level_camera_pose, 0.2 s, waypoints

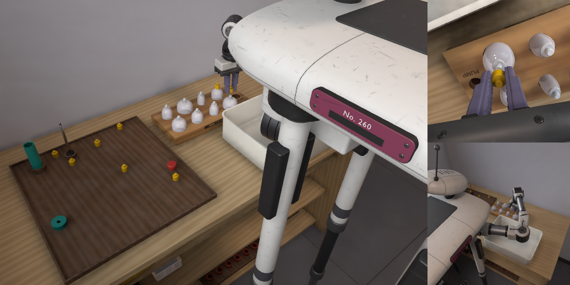R 67 656 1081, 0 100 0, -87 0 -50, 18. Base. Camera 1528, 1 64 77, 100 -1 0
R517664520500600500413500450018 B500500500

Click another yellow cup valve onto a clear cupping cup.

R517665520500600500413500450008
